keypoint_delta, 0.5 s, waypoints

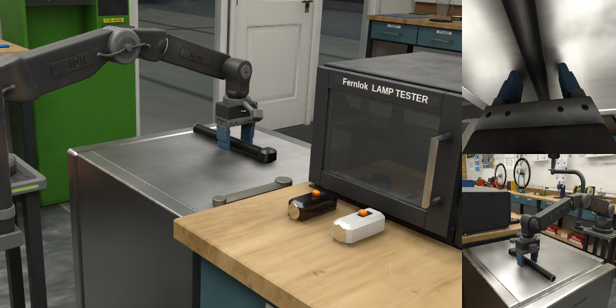R 25 439 1438, 0 100 0, -78 0 -62, 64. Camera 457, 1 31 95, 100 -3 0

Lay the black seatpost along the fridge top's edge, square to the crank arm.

R500500500450499460551500541
